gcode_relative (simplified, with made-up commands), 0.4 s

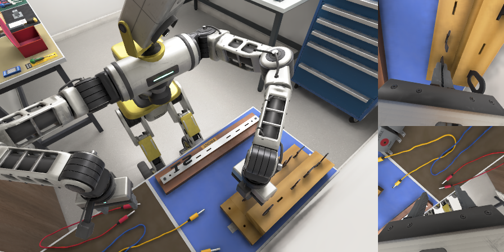R 364 -300 878, 0 0 -100, -44 -90 0, 66. L 517 21 794, 0 0 -100, 100 4 0, 2. Base. Camera 631 -213 1439, -53 29 -79, 56 82 -7

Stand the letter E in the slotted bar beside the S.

T2 G91 G1 X-36.3 Y-7.7 Z36.4 A0.0 B0.0 C-0.5 S0.0
